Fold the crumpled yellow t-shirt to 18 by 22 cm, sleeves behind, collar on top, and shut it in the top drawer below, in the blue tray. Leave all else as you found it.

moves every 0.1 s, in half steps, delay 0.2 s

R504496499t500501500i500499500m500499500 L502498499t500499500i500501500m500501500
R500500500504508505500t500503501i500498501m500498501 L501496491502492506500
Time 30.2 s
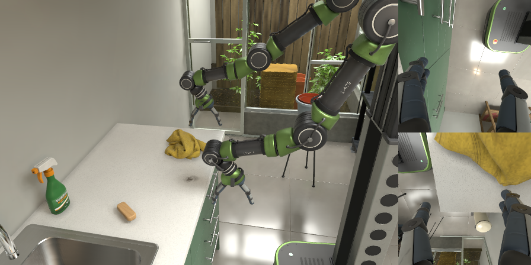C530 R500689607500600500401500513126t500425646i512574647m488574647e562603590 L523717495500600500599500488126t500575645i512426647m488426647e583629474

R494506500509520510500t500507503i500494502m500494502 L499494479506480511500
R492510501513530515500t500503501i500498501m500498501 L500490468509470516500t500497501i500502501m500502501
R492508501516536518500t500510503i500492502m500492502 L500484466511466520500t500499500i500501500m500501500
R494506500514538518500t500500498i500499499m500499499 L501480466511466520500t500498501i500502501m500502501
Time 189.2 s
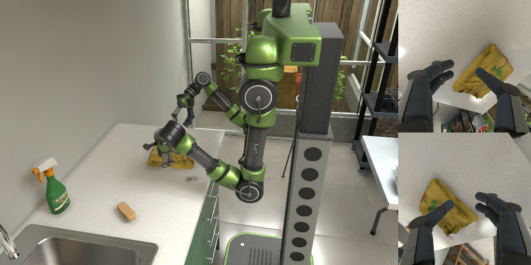C530 R470687605475595481576532556040t500471646i512528647m488528647e561691595 L454687528486595528457469585040t500529646i512472646m488472647e539691485

hold
B498500500
B490500500
B477500500
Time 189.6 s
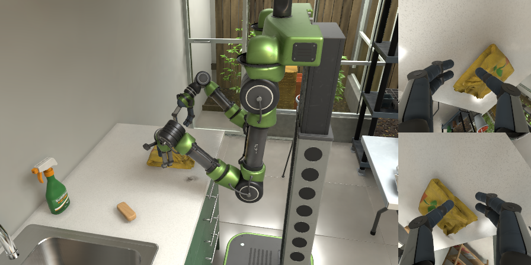C530 R470687605475595481576531556040t500471646i512528647m488528647e561691595 L454687527486595528457469585040t500529646i512472646m488472647e538691485

B463500500
B452500499
B444500499
B441500500
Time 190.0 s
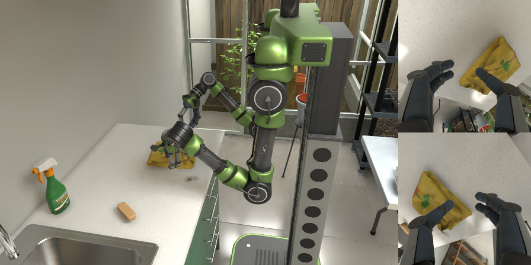C530 R481687602475595481576531556040t500471646i512528647m488528647e570691593 L465687525486595528457469585040t500529646i512472646m488472647e547691483

B442500500
B447500499
B456500499
B468500500
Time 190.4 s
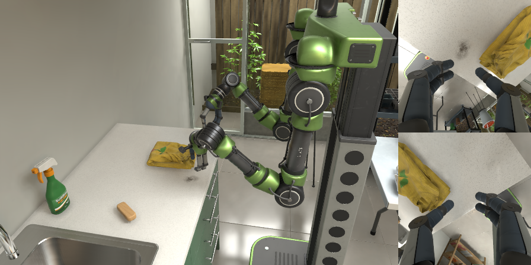C530 R507687596475595481576532556040t500471646i512528647m488528647e594691587 L491687519486595528458469585040t500529646i512472646m488472647e571691477

B481500500
hold
hold
B500500500
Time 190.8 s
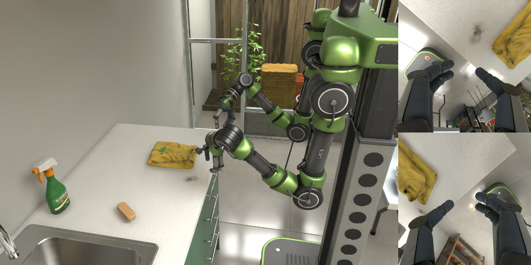C530 R520687593474595481576532556040t500471646i512528647m488528647e609691584 L504686516485595528458468585040t500529646i512472646m488472647e586691474

B498500500
B496500500
B494500500
B493500500
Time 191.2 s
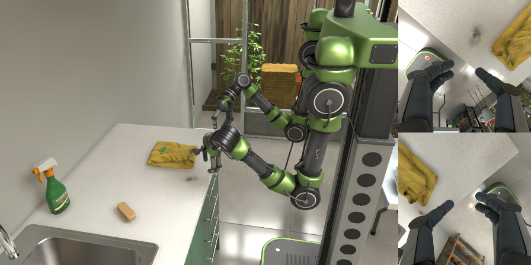C530 R518687594475595481577531556040t500471646i512528647m488528647e609691584 L502687516486595528458469585040t500529646i512472646m488472647e586691474

B494500500
R498500501 B494500500
B493500500
B492500500
